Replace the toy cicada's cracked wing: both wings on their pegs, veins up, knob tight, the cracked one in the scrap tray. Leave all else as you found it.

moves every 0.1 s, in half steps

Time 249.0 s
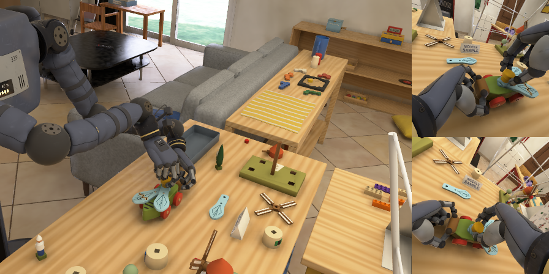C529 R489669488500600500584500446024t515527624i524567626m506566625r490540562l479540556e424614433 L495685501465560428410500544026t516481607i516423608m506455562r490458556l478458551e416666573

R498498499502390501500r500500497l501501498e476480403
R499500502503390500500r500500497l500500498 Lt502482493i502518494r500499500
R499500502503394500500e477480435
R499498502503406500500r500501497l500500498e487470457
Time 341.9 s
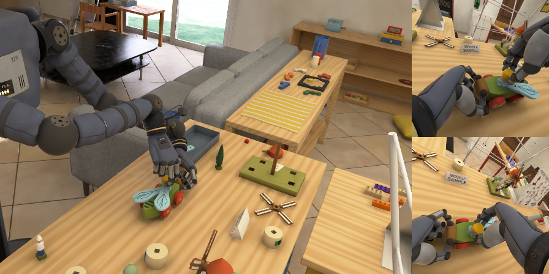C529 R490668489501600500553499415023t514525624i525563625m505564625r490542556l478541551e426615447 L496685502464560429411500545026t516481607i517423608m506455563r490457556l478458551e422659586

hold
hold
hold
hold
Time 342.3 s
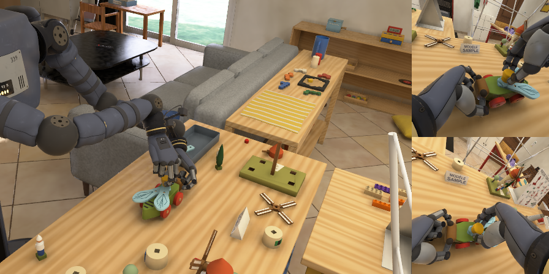C529 R490668489501600500553500415023t514525624i525563625m505564625r490542556l478541551e426615447 L495685501464560429411500545026t515481607i517423608m506455563r490457556l478458551e422659586

Rt504517496i498490497m500492497r500501500
R499502502502498501500t502508499i499495499m500496499
R499502502502490501500t500499500i500501500m500501500r500499500
R499502502500476500500t500498500i500502500m500502500r500499500
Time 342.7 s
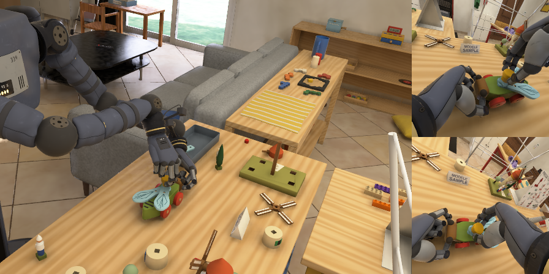C529 R490668489500600500557500418026t514524624i525565626m505565625r490542556l478541551e426615446 L495685501464560429411500545026t515481607i517423608m506455563r490457556l478458551e422659586

R499502502500442500500t499497500i500503500m500503500e497492442
R500500500500410500500t500496500i500503500m500503500
R500498497502394501500t500497500i500507500m500506500r500499502l500499502e484484399
R500498497502390501500t501499500i499505500m501505500r500499506l501498505
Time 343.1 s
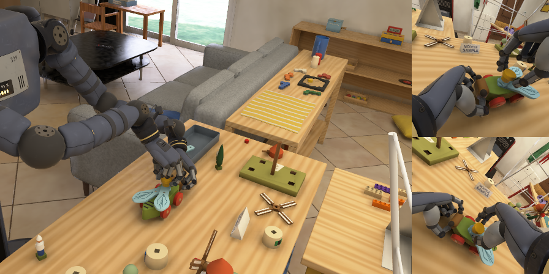C529 R490668489499600500596501472035t514521624i525571626m505571625r490541557l478541552e424613430 L495685501464560429411500545026t516481607i517423608m506455563r490457556l478458551e422659586

R500498500501390498500r500499505l500499504e478482417
R500500500501394498500
R500498500503406500500r500500502l500500502e487474455
R501498498503420500500r500500502
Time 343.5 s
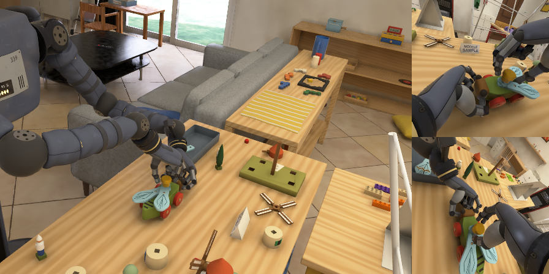C529 R489668490500600499593501538037t515521624i524572626m506573625r490540562l478540556e420608416 L495685501464560429411500545026t516481607i517423608m506455563r490457556l478458551e422659586

R502498497503426500500r500500502
R501498498502428501500r500500502l501500502
R503498500502430501500r500500502
R502500501501428498500r500500502
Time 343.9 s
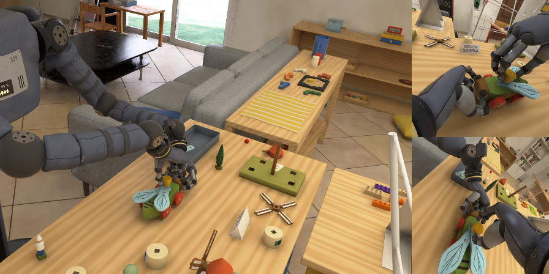C529 R490668489499600499555501584037t515521624i524572626m506573625r490540565l479540558e420609416 L495685501464560429411500545026t516481607i517423608m506455563r490457556l478458551e422659586

R500500500501424498500l500500501
R498500499501418498500r500500501
R499500502503428500500
R499500502501460498500
